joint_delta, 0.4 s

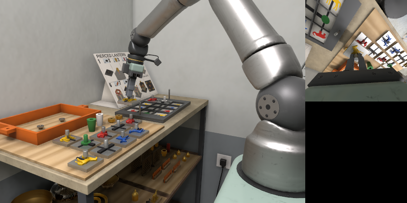R joints 36 36 12 85 5 56 -75, 584 -237 127, 14 15 -98, -71 70 0, 12. Torso joints 477. Base. Camera 52 559 328, 46 -86 -24, -88 -47 1

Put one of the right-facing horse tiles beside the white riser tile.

R535532418434533496663488 B500500500
